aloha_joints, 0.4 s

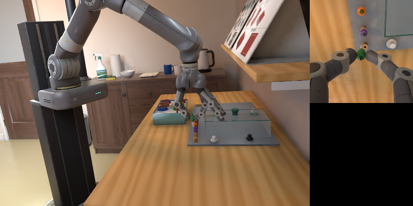R joints -5 42 18 87 -32 63 -12, 643 191 112, -1 0 -100, 92 40 -1, 13, tips 0 -20 176, 30 112 167, 0 16 178, -30 111 167. Torso joints 702. Base. Camera 1184 -564 422, -67 69 -26, 73 68 -9
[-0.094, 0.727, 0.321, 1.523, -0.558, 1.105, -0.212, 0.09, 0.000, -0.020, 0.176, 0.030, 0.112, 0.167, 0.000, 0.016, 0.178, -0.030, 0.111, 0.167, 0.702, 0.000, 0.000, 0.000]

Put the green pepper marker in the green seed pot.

[-0.206, 0.611, 0.331, 1.666, -0.523, 1.076, -0.008, 0.00, 0.000, -0.018, 0.176, 0.030, 0.112, 0.167, 0.000, 0.013, 0.176, -0.030, 0.111, 0.168, 0.702, 0.000, 0.000, 0.000]
